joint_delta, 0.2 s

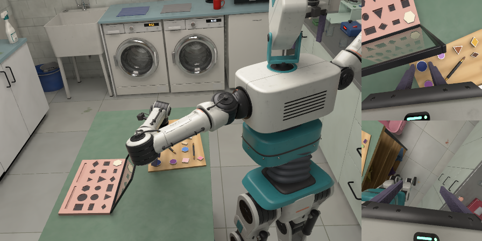R joints -2 131 36 106 -41 102 -144, 315 -307 392, 0 0 -100, 0 -100 0, 128. L joints 109 103 -123 134 64 -83 92, 290 445 37, 11 18 -98, 84 -55 0, 47. Torso joints 396. Base. Camera -816 691 963, 79 -27 -55, -37 -92 -8

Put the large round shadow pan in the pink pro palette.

L491495490493489517504500 B500500500
